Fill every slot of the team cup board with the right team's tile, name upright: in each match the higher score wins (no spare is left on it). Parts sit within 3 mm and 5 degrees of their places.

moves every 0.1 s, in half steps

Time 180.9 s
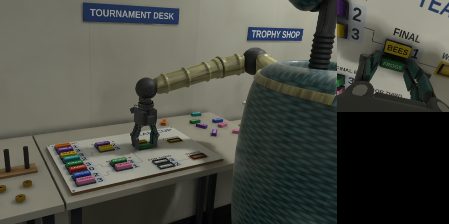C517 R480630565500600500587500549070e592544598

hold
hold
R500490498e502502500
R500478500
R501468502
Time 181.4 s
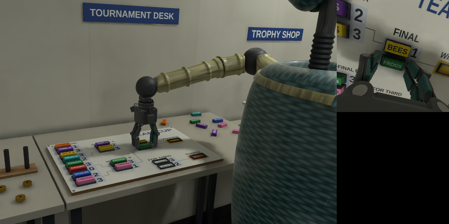C517 R480628565500600500587500549070e592544598

R505464505
R514470520
R525480541
R541490568
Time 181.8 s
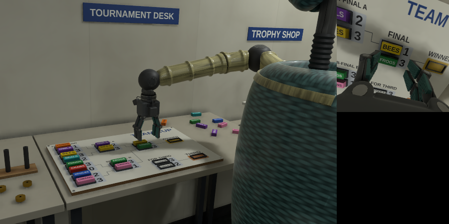C517 R483621570500600500587500549070e597541598

R554498588500498500500
R562500600e582512512
R565500603500498500500e580516510
R567500605e575514506
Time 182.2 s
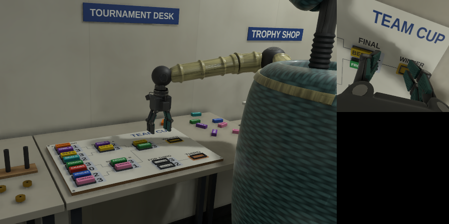C517 R496621591500600500586500551070e614543601

R567500605e571514503
R565498605502498500500
R565500605
R565498605
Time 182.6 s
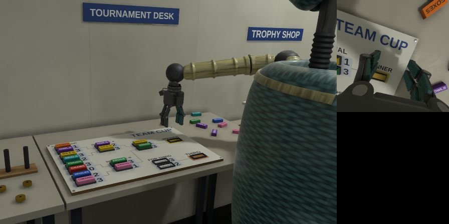C517 R511621614499600500586501552070e629546601

R565498605500498498500
R565498605
R565500605
R565502603e536516497
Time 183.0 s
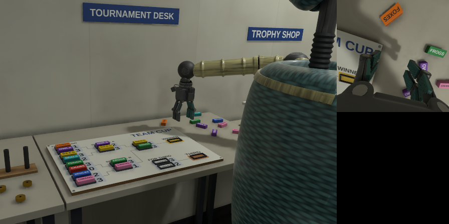C517 R525621637500600499585501553070e638547600

R564504600502498500500
R559508595
R552512583502498499500
R537514559
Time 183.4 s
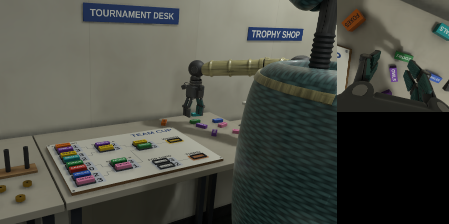C517 R539623657500600499584501554070e642550600

R522514536
R508512516
R501508504
R498504500
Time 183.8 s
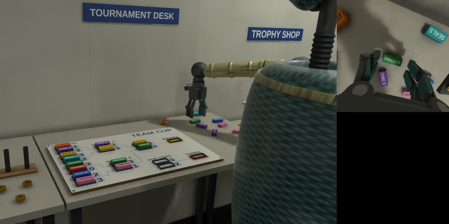C517 R542626663500600500584500554070e642552600

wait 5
R499498498
hold
hold
hold
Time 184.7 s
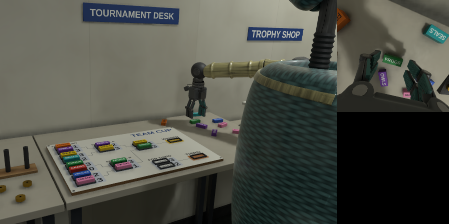C517 R542626663500600500584500554070e642552600

R498512500
R496524499
R498526500
R499522498
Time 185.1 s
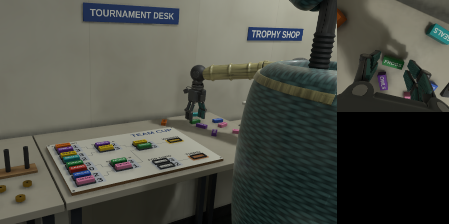C517 R541629663500600500584500554070e642553600

R499516498
R499510498
hold
hold
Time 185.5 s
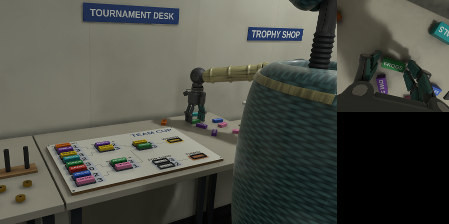C517 R541633662500600500584500554070e641554600

R500498500500500500474
hold
hold
hold
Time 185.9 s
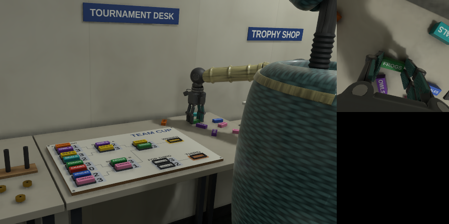C517 R541633663500600500584500554055e641554600

hold
hold
R500486498
R499474498
R498458493
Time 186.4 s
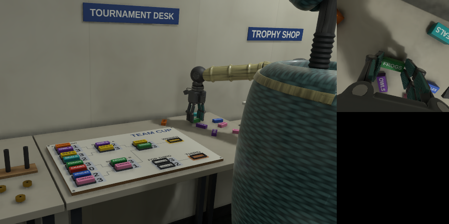C517 R541630663500600500584500554055e642553600

R494448484
R485448461500502500500
R476454438e511488497
R466472413
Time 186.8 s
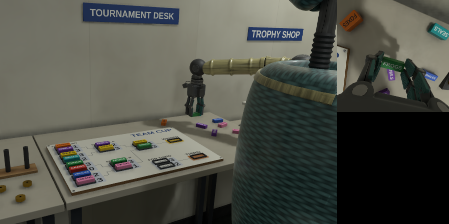C517 R538620655500600500585500553055e644549599

R458486397498502500500
R454494386
R453498381498502500500
R453500381
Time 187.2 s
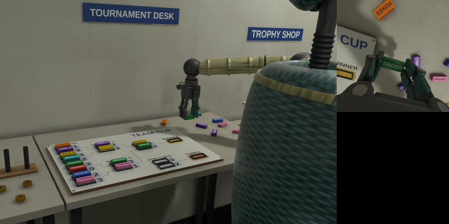C517 R529618631500600501585500552055e643546599

R453500381498502500500
R451502381498504501500e468496504
R451504383e462498505
R457510392e460498504
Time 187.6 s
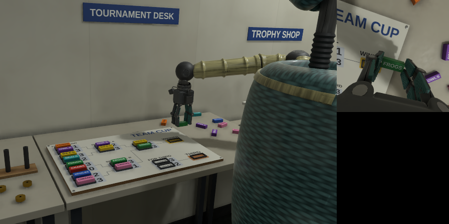C517 R518619606500600500586500550055e637545600

R462512404498502500500e460498504
R472514429
R481516454
R491516477
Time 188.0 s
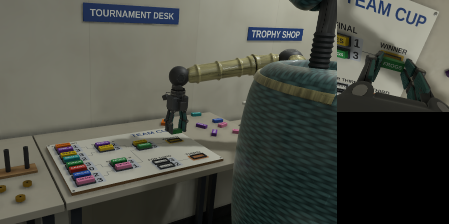C517 R513621591500600500587500549055e630544600

R496512493
R499506498
hold
R500500500
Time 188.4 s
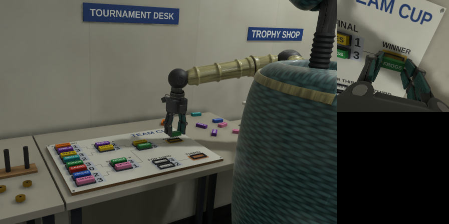C517 R512623589500600499587500549055e629545601

hold
hold
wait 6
R500512498
R500524498
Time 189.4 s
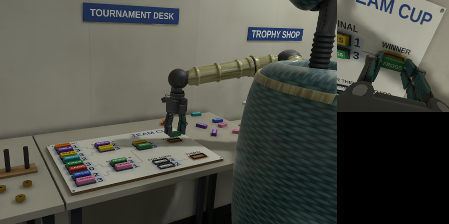C517 R512624589500600500587500549055e629545601

R500528500502500500500
R500522500
R500514498
R500508498
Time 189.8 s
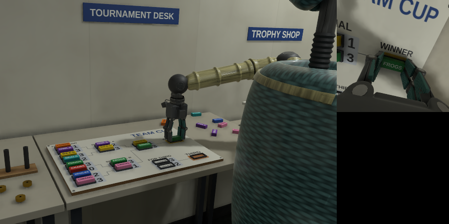C517 R512629589500600500587500549055e629547601

R500504500
hold
hold
R499502498500500500515
hold
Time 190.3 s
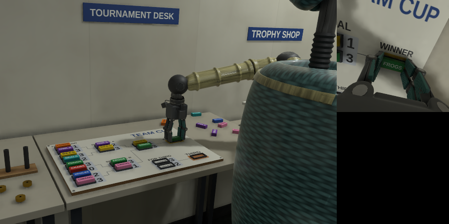C517 R512630589500600500587500549055e628547601

hold
R500500500
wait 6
R500500500
hold
hold
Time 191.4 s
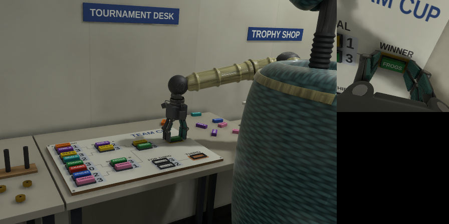C517 R512630589500600500587500549070e628547601

hold
R500490498
R500478500
R501468502
R505462505500504500500
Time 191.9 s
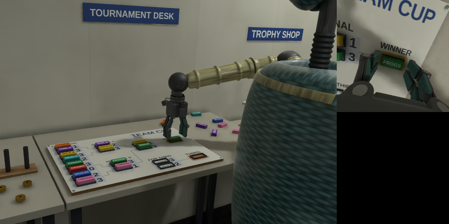C517 R512626590500600500587500549070e629546601

R512468519500512500500
R524478537500522500500
R538488561500534500500e544508497
R549494578500544500500
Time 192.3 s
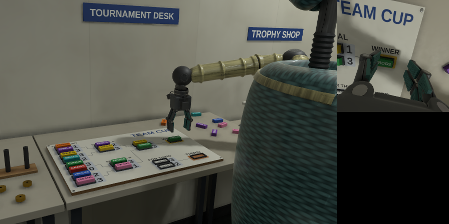C517 R516621596500600500592500538070e636544600

R556500588500550500500
R559500593500552500500
R561498595500554500500
R559500595500554500500
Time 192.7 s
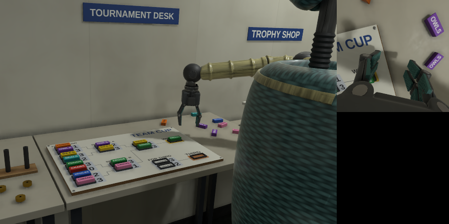C517 R528621615500600500600500502070e647546598

R559502593500552500500e537512493
R559504593500552498500e532514494
R555508586502548499500
R545512575502542500500
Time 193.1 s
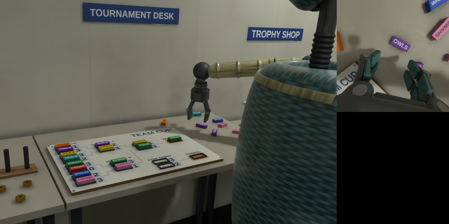C517 R543622638500600499591500458070e654548597

R532514553502532500500
R523514532502520499500
R511512515502510499500
R503508505
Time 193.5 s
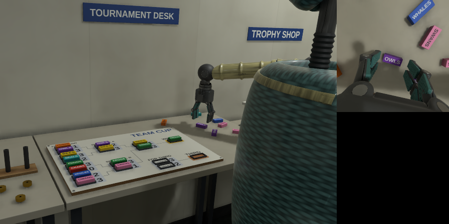C517 R549626646500600500582500443070e656549596

R498504500
hold
hold
hold
hold
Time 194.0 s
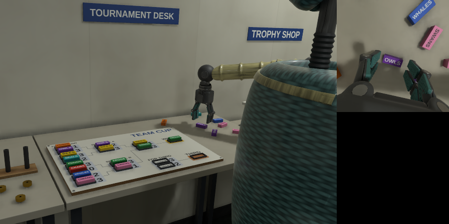C517 R549626647500600500582500443070e656550596

R499510498
R499522498500502500500
R500526500
R500522500
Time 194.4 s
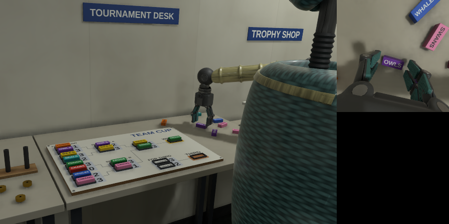C517 R549631647500600500582500443070e655551597

R500516498
R499510498
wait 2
R500498500500500500474
hold
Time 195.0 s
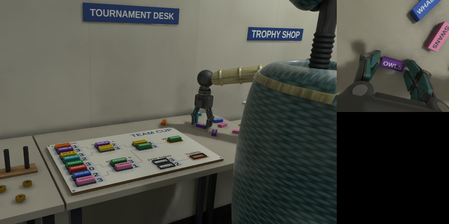C517 R549633647500600500582500443070e655551597

hold
hold
hold
hold
hold
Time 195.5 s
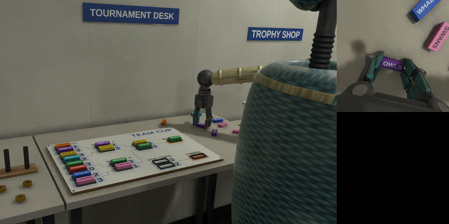C517 R549632647500600500582500443055e655551597

hold
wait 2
R500488498
R499474498
R496458493500498500500
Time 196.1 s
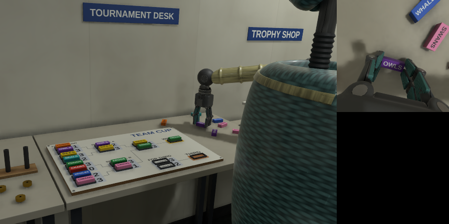C517 R549630646500600500582500443055e655550597

R492450484500496500500
R483448461500490500500e505488497
R472454437500482500500
R462472414500474500500
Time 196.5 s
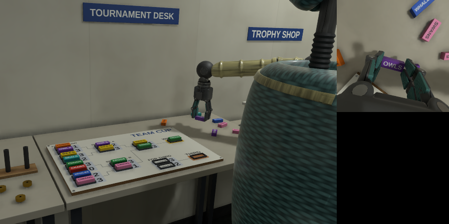C517 R545620639500600501586501449055e656547596

R452486395498470500500
R446496384499468498500
R445500379498466500500e469492507
R445500379498466500500e467496508
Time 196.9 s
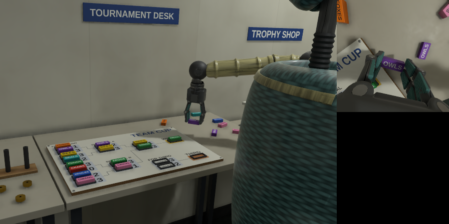C517 R534618615500600501596500471055e651545597

R447500382498466500500e454494509
R445500381498466500500e448490510
R445500379498466500500e444488509
R445500379500466502500e432490508
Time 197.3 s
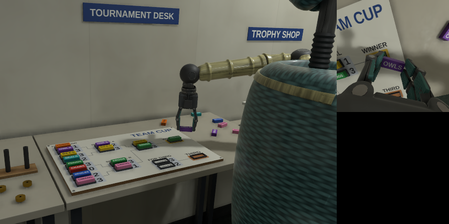C517 R523618589500600501600500496055e640543599

R445500381500466502500
R445500381498466500500
R445500381498466500500
R445502381498466500500e405490499
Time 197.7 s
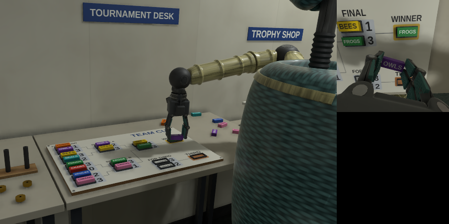C517 R511618564500600501598500522055e623539600

R449504382498466500500e404498497
R453510391498468501500
R458514405500472502500
R468514430500480500500
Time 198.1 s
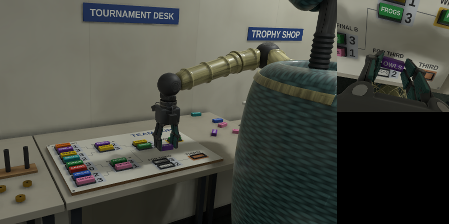C517 R501620543500600500591500542055e602538598

R478514455500488500500
R491512479498494501500
R498510493
R500506500
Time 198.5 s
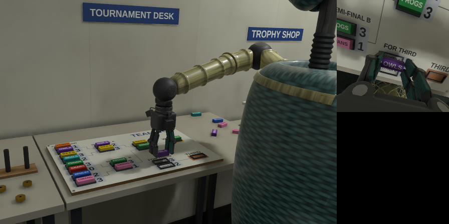C517 R497623534500600500587500550055e596539598

hold
R500502500
hold
R500500500
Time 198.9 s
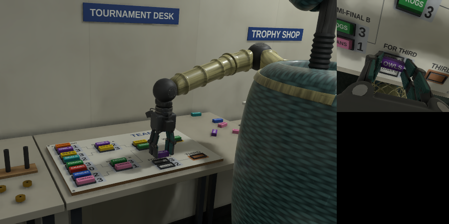C517 R497624535500600500587500550055e596539598

hold
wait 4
R498510500
R498522500
R500526500
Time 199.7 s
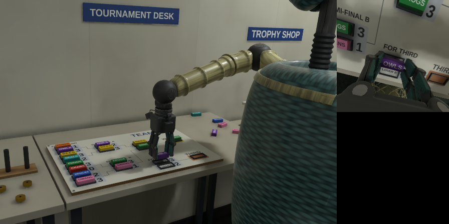C517 R497626535500600500587500550055e595540598

R500520500e499518504
R500514498
R500510500
hold
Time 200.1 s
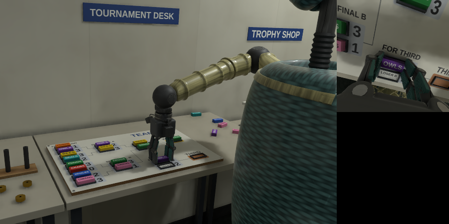C517 R497629535500600500587500550055e595543598

hold
R500500500500502500515
hold
R499500498500500500500
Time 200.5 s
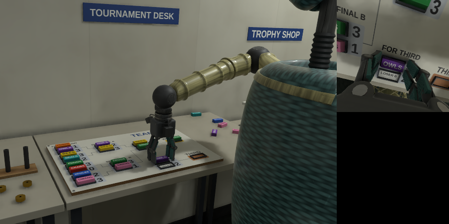C517 R497630535500600500587500549071e595543598

hold
R500500500
hold
hold
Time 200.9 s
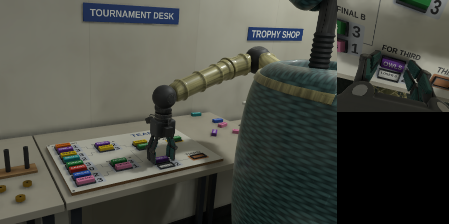C517 R497630535500600500587500549070e595543598

hold
R500490498
R500480498
R502470500
